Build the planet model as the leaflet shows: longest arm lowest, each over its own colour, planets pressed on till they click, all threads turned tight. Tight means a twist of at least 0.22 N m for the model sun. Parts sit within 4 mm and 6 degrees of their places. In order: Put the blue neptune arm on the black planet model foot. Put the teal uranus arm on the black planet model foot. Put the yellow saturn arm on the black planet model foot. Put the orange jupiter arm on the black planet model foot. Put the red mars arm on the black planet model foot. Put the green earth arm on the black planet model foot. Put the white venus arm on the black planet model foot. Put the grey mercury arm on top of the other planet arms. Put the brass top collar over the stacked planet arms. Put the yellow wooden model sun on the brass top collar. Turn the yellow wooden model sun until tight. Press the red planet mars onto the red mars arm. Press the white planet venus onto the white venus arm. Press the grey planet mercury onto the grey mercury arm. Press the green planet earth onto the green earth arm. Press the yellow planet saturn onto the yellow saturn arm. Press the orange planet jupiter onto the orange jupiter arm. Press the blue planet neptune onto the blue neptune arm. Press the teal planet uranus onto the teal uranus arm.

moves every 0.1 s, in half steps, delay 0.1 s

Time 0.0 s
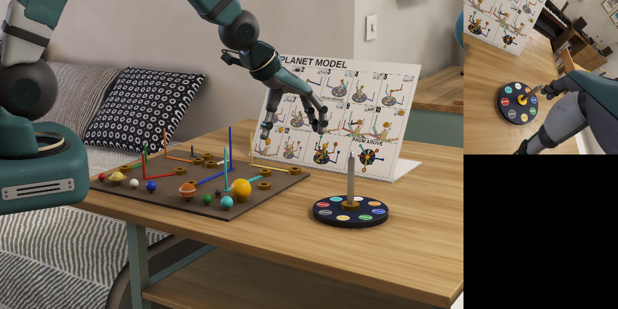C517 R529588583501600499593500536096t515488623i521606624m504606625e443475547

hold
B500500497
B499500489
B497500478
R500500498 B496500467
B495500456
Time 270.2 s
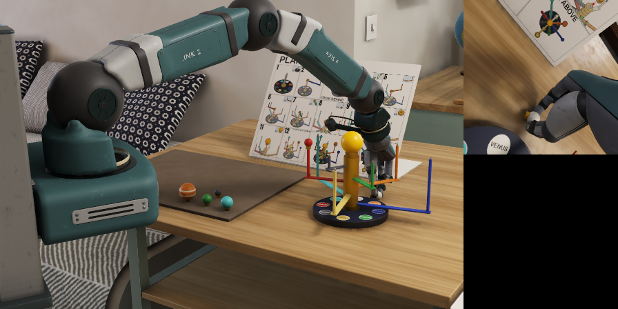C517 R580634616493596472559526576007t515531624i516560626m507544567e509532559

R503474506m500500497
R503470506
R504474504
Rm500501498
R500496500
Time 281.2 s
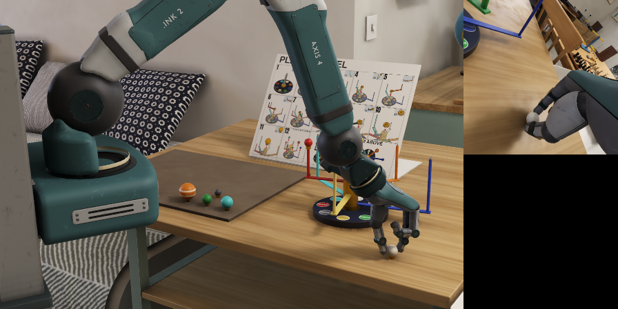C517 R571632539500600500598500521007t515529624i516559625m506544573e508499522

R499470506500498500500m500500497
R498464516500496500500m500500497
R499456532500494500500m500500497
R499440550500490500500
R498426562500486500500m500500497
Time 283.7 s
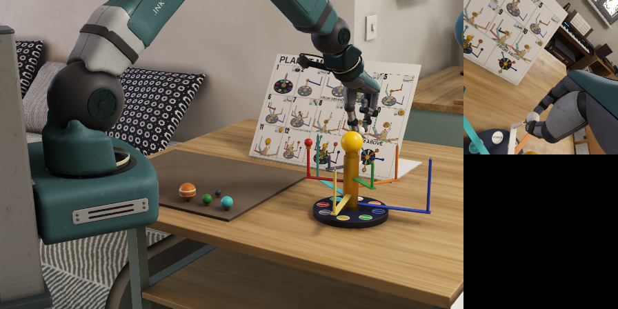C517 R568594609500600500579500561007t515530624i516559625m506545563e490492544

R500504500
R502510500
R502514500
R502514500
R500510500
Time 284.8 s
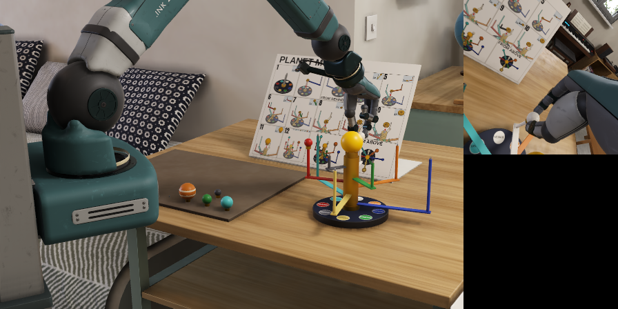C517 R568597609500600500579500561007t515530624i516559625m506545563e491493545

R500514500
R500520500t504531487i506471486m500501499
R500524500
R500524500
Rt503530487i506471485
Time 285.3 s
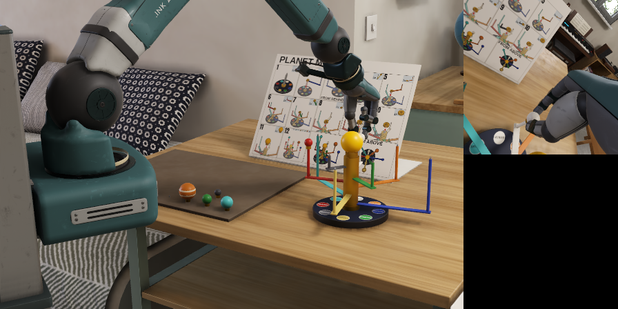C517 R569598609500600501579499561006t516531624i516558625m506545563e492494545

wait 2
R500514500
R500506500
R500500500
R498494500
R498492500
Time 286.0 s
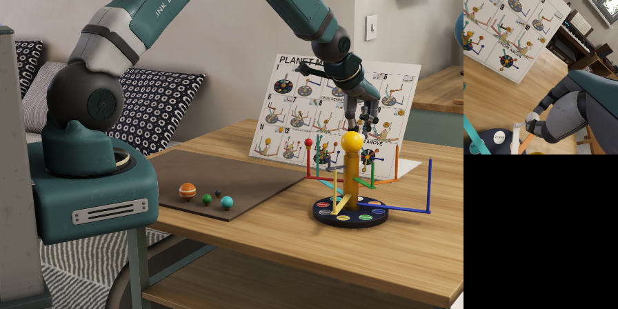C517 R569598609500600500579500561006t515531624i516558625m506545563e492493545

hold
R500494500
hold
Rt502523492i504478490
R500496500t500508498i501492498
R500498500t500499500i500501500
Rt500497500i499503500
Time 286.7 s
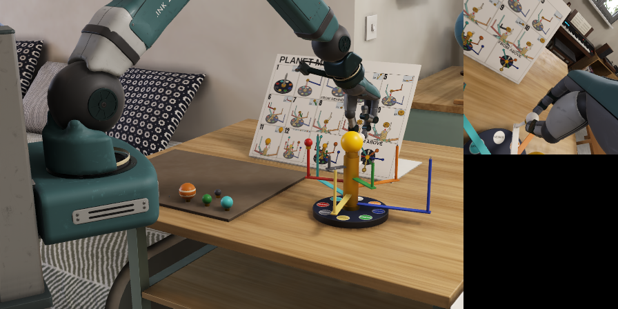C517 R569597609500600500579500561007t515530624i516558625m506545563e491493545

Rt500496500i499505500
R500498500t500492500i499512500m500498504
R498492500m500499503
R498478498t500497500i500507500m500499507
R498466500500498500500i500502500m500500504
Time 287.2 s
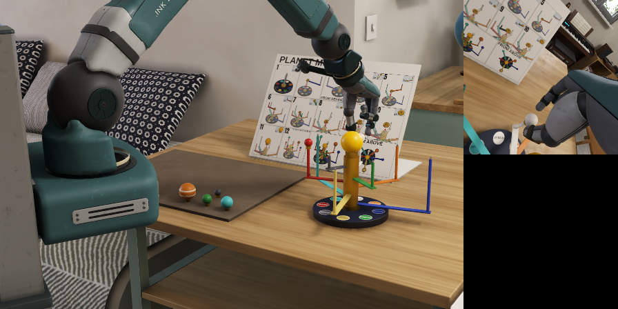C517 R568596609500600500579500561020t515522624i515570625m506544566e491493545

R486472503498496498500m500500506
R467486505498492498500t500501500m500500505
R441496510496484496500m500499504
R416502514495476493500m500500502
R400508516495472491500m500500501
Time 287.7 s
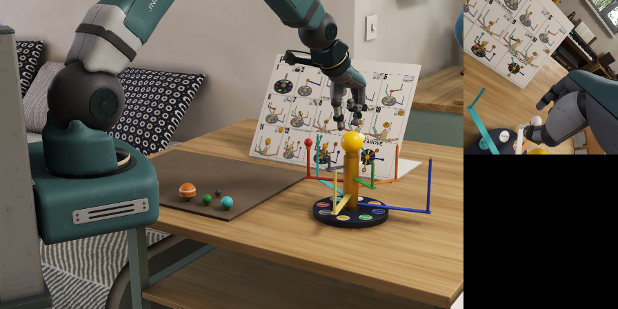C517 R557592611504600498572499570019t515523624i515571625m506543573e483487543

R394514520495470491500
R394528520495470493500
R396540518495470493500
R398550518497470494500
R402554519497472494500
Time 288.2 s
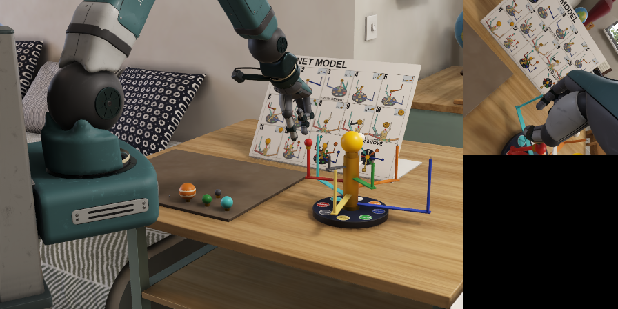C517 R533598615512599495552498585019t515523624i515571625m506543574e475483544

R402558517497470494500
R402558517497470492500
R402556517497470492500
R402556517497470492500
R404556517499470492500
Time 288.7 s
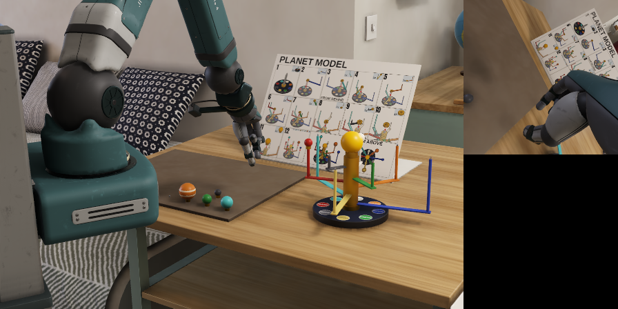C517 R509613618521598497527498596019t515523624i515571625m506543574e471485552

R410554515499470492500
R427542511499476494500
R445530509498482496500
R467516505
hold
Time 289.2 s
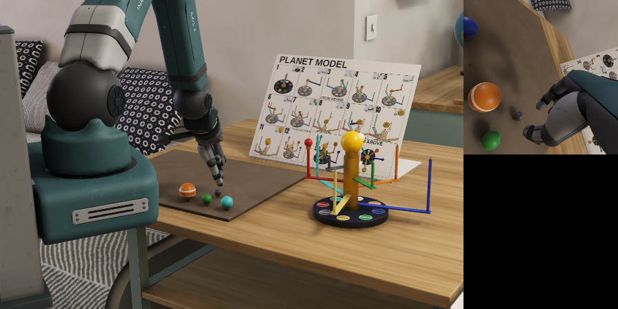C517 R491624621527596500505498600019t515523624i515571625m506543574e466491561

hold
hold
hold
hold
R500514502
R500528502500500500500
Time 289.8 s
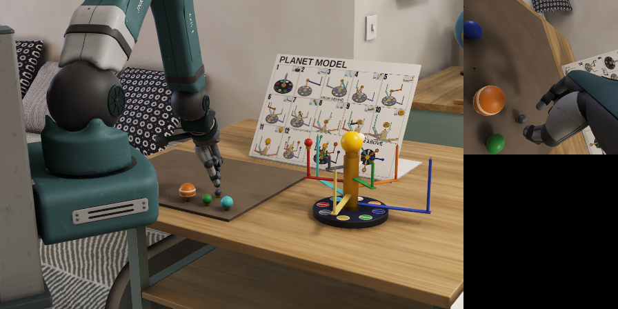C517 R490625622527596501505498600019t515523624i515571625m506543574e466491562

R500534502
R500530500
R500518500
hold
R500500500
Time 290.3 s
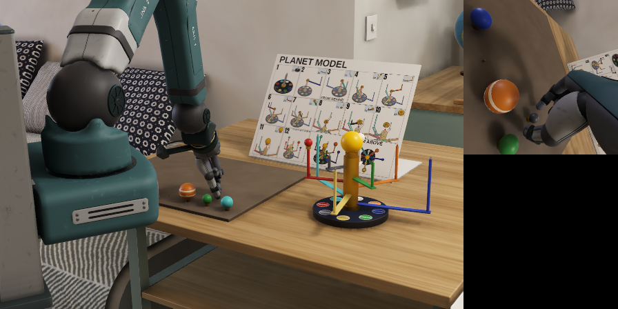C517 R490632622527596500505498600019t515523624i515571625m506543574e467497567

hold
Rt500504500i500495500
hold
Rt500504500i500495500
Rt500504500i500494500
Rt500504500i500495500
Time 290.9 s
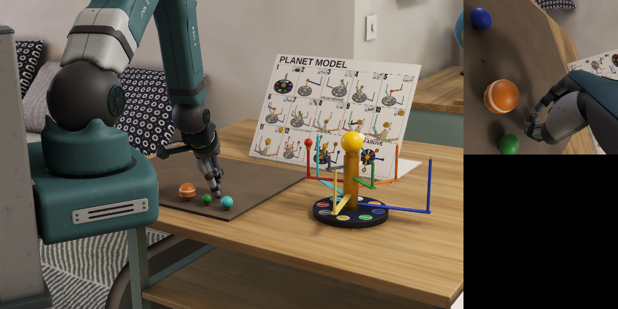C517 R490632622527596501505498600013t515527624i515566626m506543574e467497567

Ri500494500
Rt500504500i501494500
Rt500504500i501494500
Rt499501500i500497500
Rt500503499i500495498
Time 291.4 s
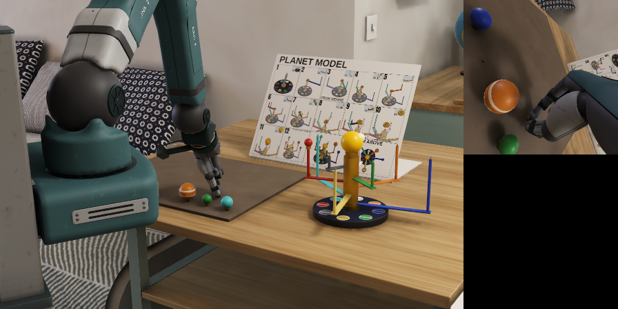C517 R490632622527596501505498600006t515531625i516559626m506543574e467497567

Rt500507498i501492497m500500497
Rt501509497i502491496
R500498500t501511497i501491497m500500497
R500486500m500500497
R502474498i501492498m500500497
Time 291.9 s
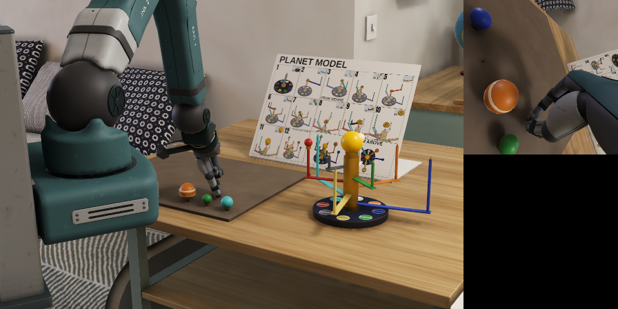C517 R490631622527596501505498600004t515531624i516557625m506543571e467497567

R513470491500504500500m500500497
R530468483500508500500
R551458475500512500500m500500497
R566444466500518500500
R574436459500520500500
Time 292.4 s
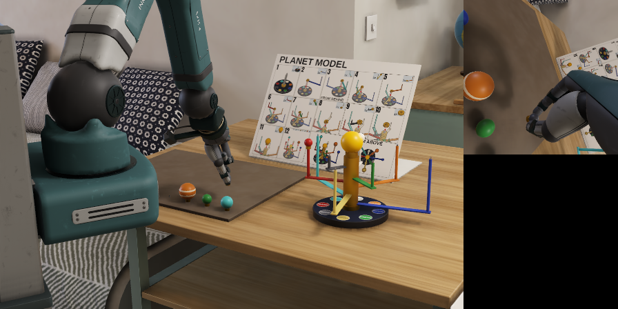C517 R499620617527596499514498599004t515531624i516557626m507544566e468488557

R581434456500520500500t502510497m500500497
R583434456500520500500
R583434456500522500500
R583434456500520500500m500501499
R583436456498520500500
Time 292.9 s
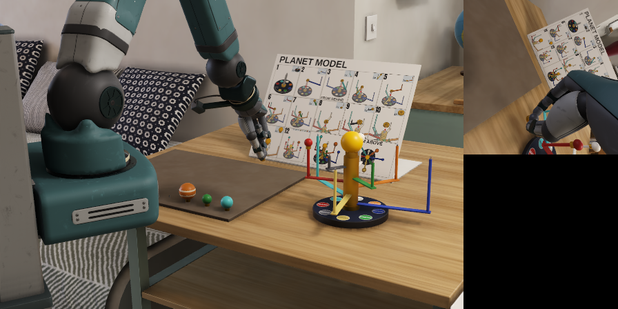C517 R519602606526596494533497594004t515532624i516557626m507544563e469479541

R580444458498518500500
R577452457500518498500
R577462457500518498500
R579472455500518500500
R574486459498516500500
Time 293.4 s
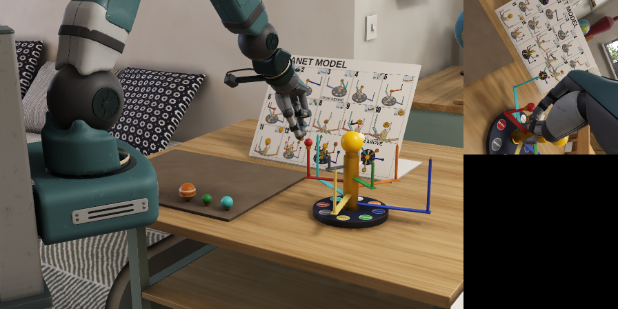C517 R537591596525596490547497588005t515532624i516557626m507545563e469476533

R564500464498514500500
R543520474500510500500
R523532486
R511526493
R504508496500500498500
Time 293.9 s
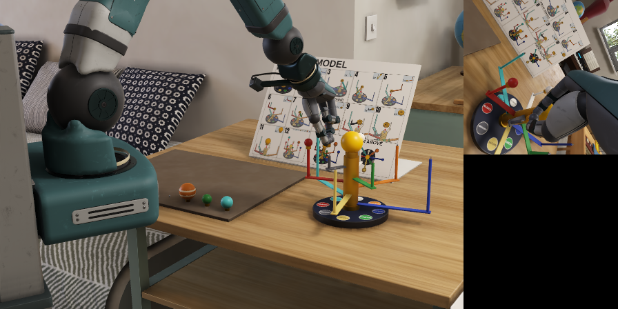C517 R548595590523596487554498584005t515532624i516557626m507545563e476479533

hold
hold
R502508500
R502516500t503509498
R500516500
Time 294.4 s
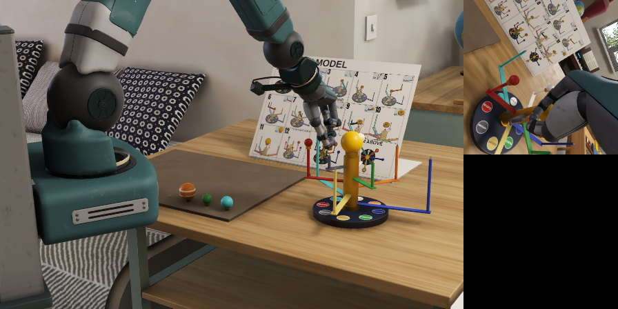C517 R549596590524596487554498584005t515532624i516557626m507545563e477479534

R500512500
R500508500
hold
R500500500
hold
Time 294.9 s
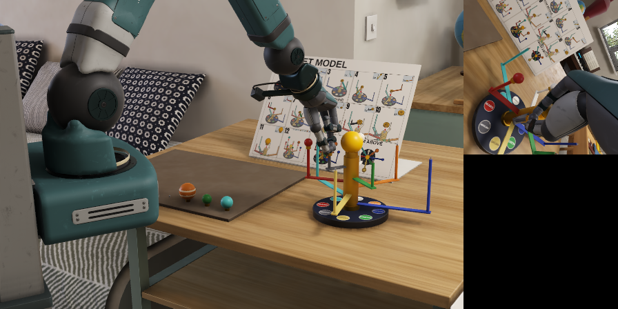C517 R549598590524596487554498584005t517531624i516557626m507545563e478481535

Rt501513496i502489496
Rt502522492i504480491m500500501
R500500500t503531487i506472486
R500506500
R500514500i504472486m500500499
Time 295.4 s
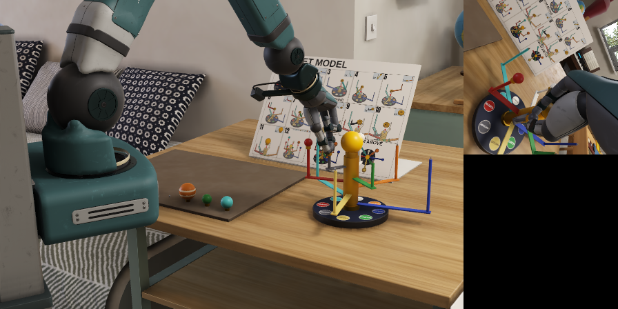C517 R549599590524596487554497584003t515533624i516556625m507545564e478481535

R500520500
R500524500t506530487
hold
Rt505530487i506471485
hold
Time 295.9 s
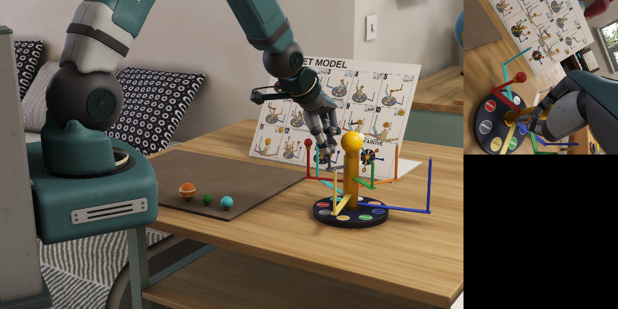C517 R549600590524596488554497584003t515533624i516556625m507545563e479481536

Rt503527488
hold
R500496500
R500488500
R500482500
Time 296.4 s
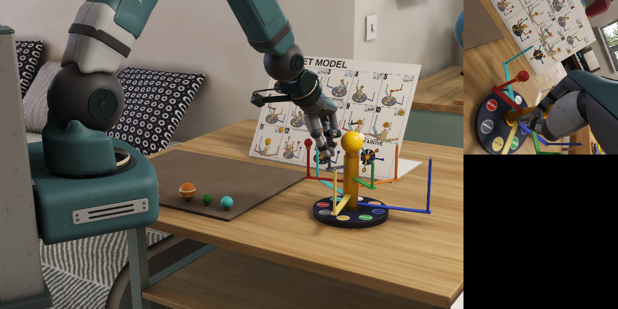C517 R549601590524596487554498584000t516534624i516554625m507545563e480482536

R500476500
R498480498
hold
hold
hold
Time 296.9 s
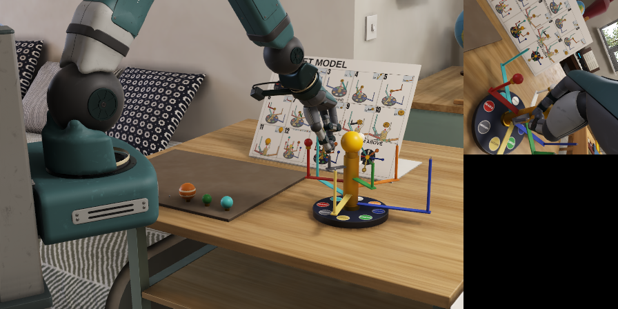C517 R549598590524596487554497584000t513535623i516554625m507545563e478480535

hold
hold
R498504500502500496500
R496508500507500493500
R498508500
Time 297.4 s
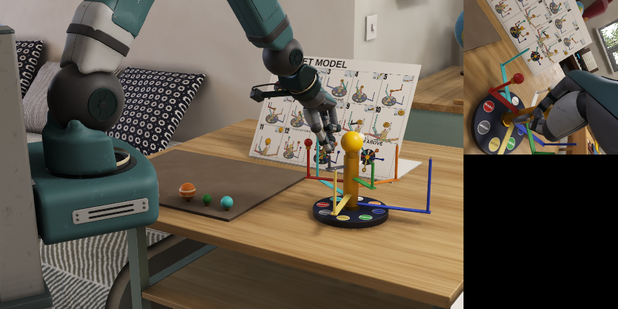C517 R549599590526596489554495584000t513535623i516554625m507545563e478480535

R500508500502500496500
R500508500
R500506500500500500500
hold
hold
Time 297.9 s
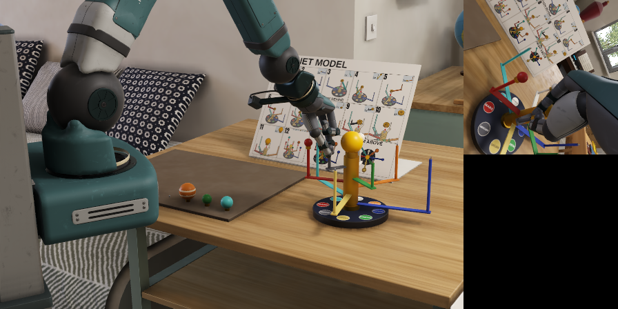C517 R549601590528596490554493584000t512535623i517554625m507545563e479481536

hold
R500502500
R500504500t507527488i505474486
hold
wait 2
Rt504514495i502486494
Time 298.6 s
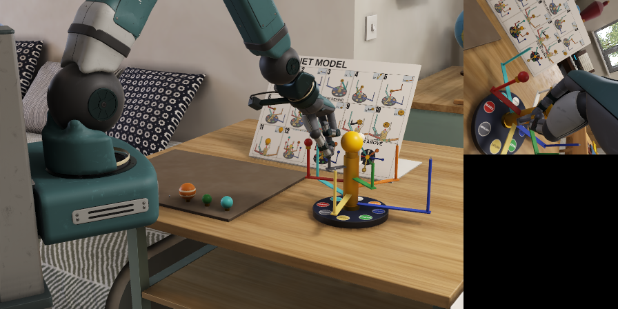C517 R549601590528596490554493584000t513535623i517554625m507545563e479481536

Rt500499500i500499500
Rt500498500i500502500
Rt500496500i500504500
Rt501493500i499510500m500500502
Rt502492501i498512500m500497504
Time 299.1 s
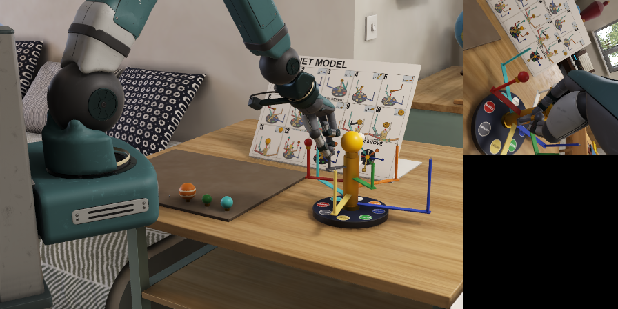C517 R549601590528596490554493584005t513532623i517557625m507545563e480481536

Rt502496501i499509501m500499507
Ri499504500m500500504
R500498500m500500503
R500492500498500504500m500500502
R500486500495500506500
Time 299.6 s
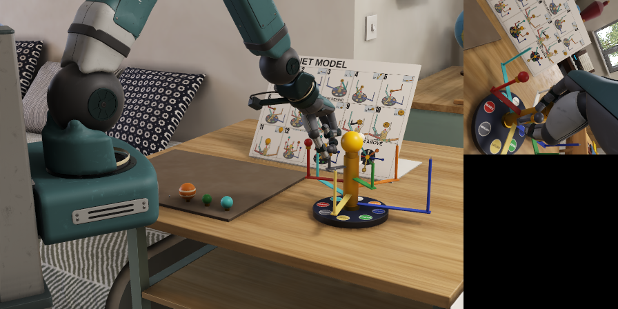C517 R549601590528596490554493584014t515526624i515567625m507543569e479481536

R500482498495500506500m500500502
R500486498498500504500m499500502
Rm499500502
Rm500500502
Rm500500502
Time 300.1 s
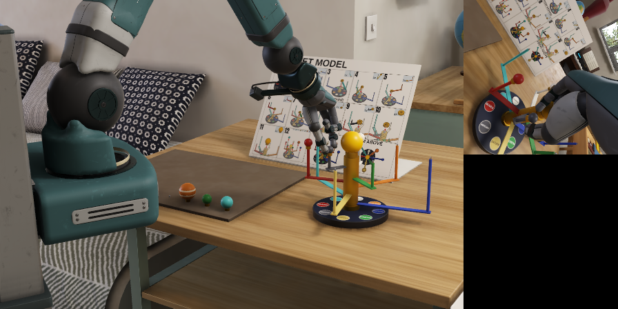C517 R548598590524596488554497584014t515526624i515567625m506543572e478480535

hold
R502500500m500501502
R502502502m500501501
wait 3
Rt501505500i500496500
hold
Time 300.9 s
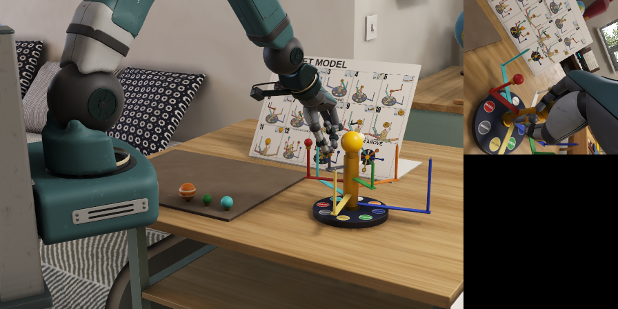C517 R549598590524596488554497584014t515526624i515567625m506543574e478480535

Rt500505500
Rt500504500i500496500
Rt500504500i500496500
Rt500499500i500496500
Ri500496500
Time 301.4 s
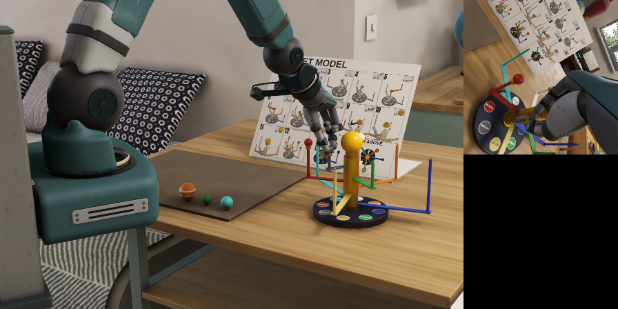C517 R549598590524596488554497584006t515532625i515562625m506544574e478480535

Ri501496500
Ri500496500
Rt500501500i500498500
Rt500506499i500497499m500500499
Rt501510497i501493497m500500497
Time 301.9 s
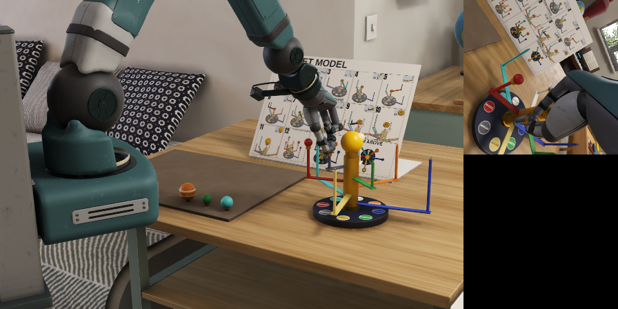C517 R549598590524596488554497584006t515530625i516558626m506544574e478480535

Rt501511497i501492497
Ri502491497m500500497
Rm500500497
Rm500500497
Rm500500497
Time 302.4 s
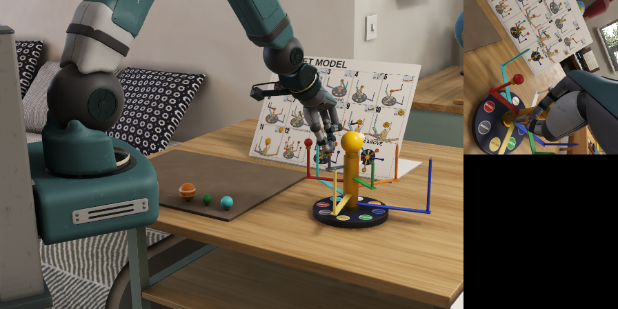C517 R549598590524596488554497584003t515532624i516557625m506544570e478480535

hold
Rt501517495i502484494m500500497
Rt503526490i504475488m500500497
R500504500t503530487i505472485m500500497
R500510500t504530487i506472485m500500497
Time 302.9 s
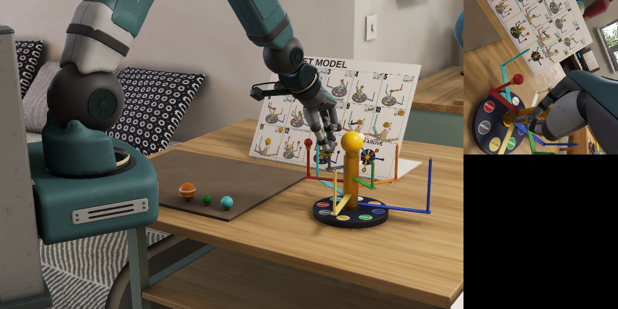C517 R549598590524596488554497584002t515533624i516556625m507544566e478480535

R500516500m500501498
R500522500m500501498
R500524498498500502500
hold
hold
R500514500
